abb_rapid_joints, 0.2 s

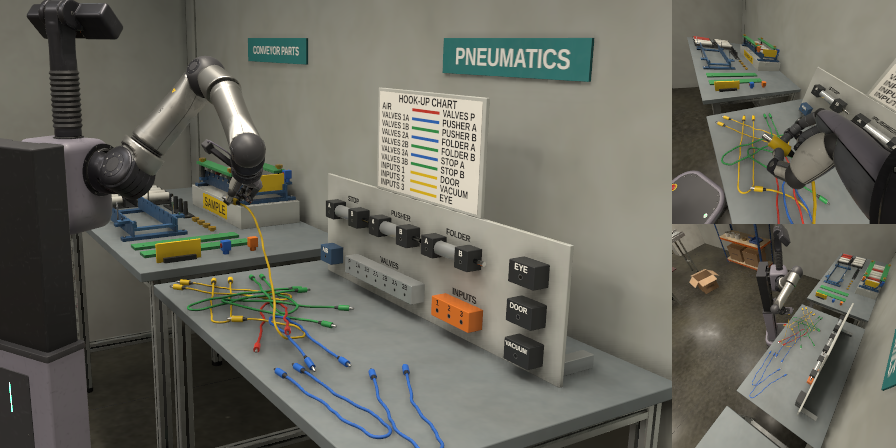R joints 149 23 -102 113 -128 107 58, 137 -403 1139, -2 55 -84, 100 7 2, 3, tips 15 28 90, 15 49 92, 6 38 53, -8 36 47. Torso joints 824. Base. Camera -1211 -1431 1488, 85 48 -23, 49 -87 1
MoveAbsJ [149.3,23.4,-101.7,112.6,-128.1,106.8,58.1], vmax, fine, tool0;
g_MoveTo 2.5;
Set_thumb [15.0,28.2,90.3];
Set_index [15.4,48.6,91.9];
Set_middle [5.7,37.9,52.8];
Set_ring [-8.4,36.0,46.8];
Set_torso [824.2];
Set_base [0.0,0.0,0.0];

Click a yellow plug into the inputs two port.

MoveAbsJ [153.8,19.8,-105.0,108.4,-128.7,112.6,67.8], vmax, fine, tool0;
g_MoveTo 0.0;
Set_thumb [17.9,50.9,74.3];
Set_index [20.3,25.7,73.6];
Set_middle [5.7,38.0,52.7];
Set_ring [-8.4,36.0,46.7];
Set_base [0.0,0.1,0.0];
